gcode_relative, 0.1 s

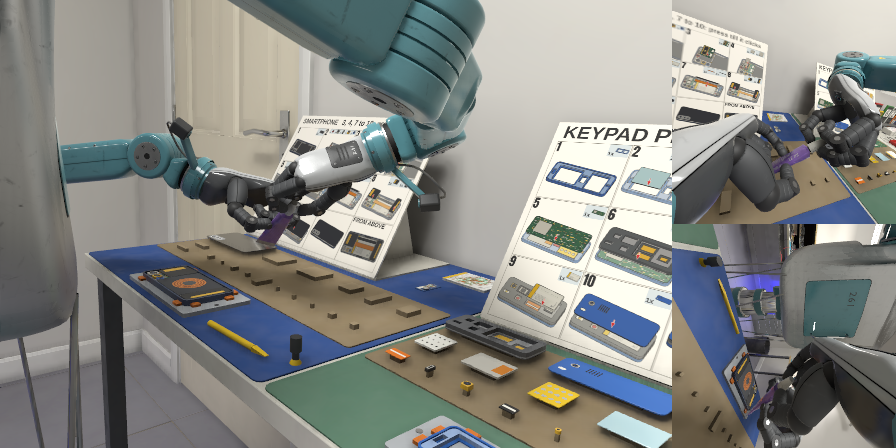R 428 10 129, -9 74 -67, -98 3 18, 7, tips 17 31 106, 18 63 108, 6 43 73. L 429 33 100, 1 -84 -54, -100 -1 0, 6, tips 17 -32 105, 19 -62 110, 6 -45 63. Base. Camera 33 -585 252, 62 77 -19, 78 -62 4

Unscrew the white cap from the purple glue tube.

T1 G91 G1 X0.4 Y0.5 Z0.0 A-1.2 B7.7 C-6.5 S7.8
T2 G91 G1 X0.0 Y0.0 Z0.0 A0.0 B0.0 C0.0 S0.0
